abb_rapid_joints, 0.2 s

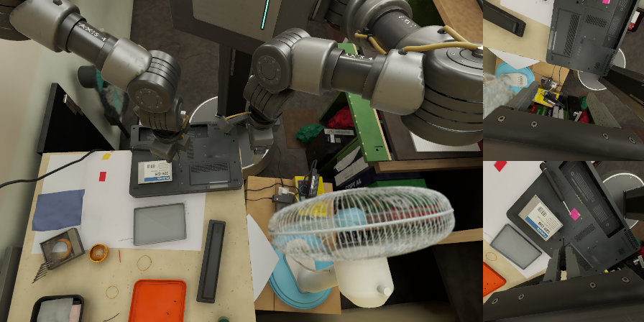R joints 106 4 -114 109 -64 8 106, 448 -41 862, 1 0 -100, -100 5 -1, 10. L joints 115 21 -107 137 -68 10 139, 371 148 927, 0 -1 -100, -91 -42 0, 92. Torso joints 663. Base. Camera 681 157 1529, -38 -3 -92, -32 94 10
T_ROB_R: MoveAbsJ [106.5,3.9,-113.6,108.5,-63.7,8.3,106.2], vmax, fine, tool0;
T_ROB_R: g_MoveTo 10.0;
T_ROB_L: MoveAbsJ [114.8,21.4,-107.3,136.8,-67.5,10.1,138.8], vmax, fine, tool0;
T_ROB_L: g_MoveTo 92.3;
Set_torso [662.9];
Set_base [0.0,0.0,0.0];

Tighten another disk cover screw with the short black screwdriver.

T_ROB_R: MoveAbsJ [108.7,2.5,-117.3,108.6,-59.6,9.5,74.6], vmax, fine, tool0;
T_ROB_R: g_MoveTo 0.0;
T_ROB_L: MoveAbsJ [114.7,21.4,-107.4,136.8,-67.5,9.9,138.8], vmax, fine, tool0;
Set_base [0.1,0.0,0.0];
